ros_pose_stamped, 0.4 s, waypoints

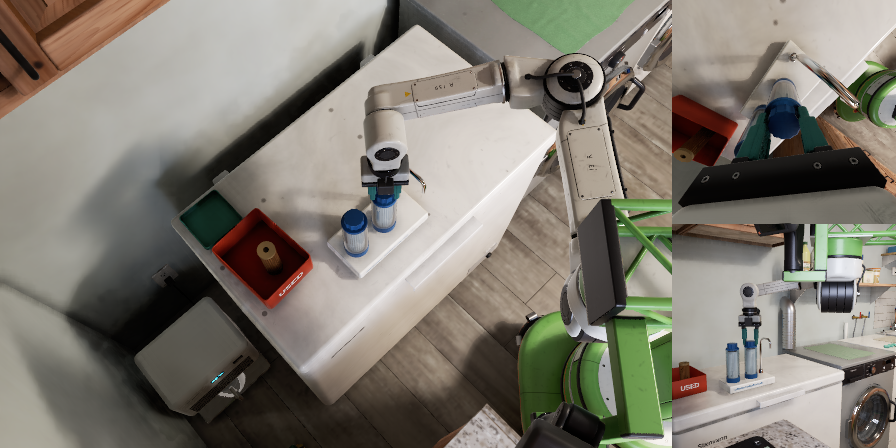R 679 -303 1049, 0 -1 -100, -100 -6 0, 40. Base. Camera 681 264 2204, 8 -39 -92, -100 -5 -7
pose: {position: {x: 0.6789, y: -0.3035, z: 1.0489}, orientation: {x: 0.729, y: -0.684, z: 0.001, w: 0.003}}
gripper: {position: 0.0405}
base: {forward: 0.0000, left: 0.0000, turn_left: 0.000}

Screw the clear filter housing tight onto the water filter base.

pose: {position: {x: 0.6777, y: -0.3026, z: 1.0485}, orientation: {x: 0.448, y: -0.894, z: 0.002, w: -0.001}}
gripper: {position: 0.0308}
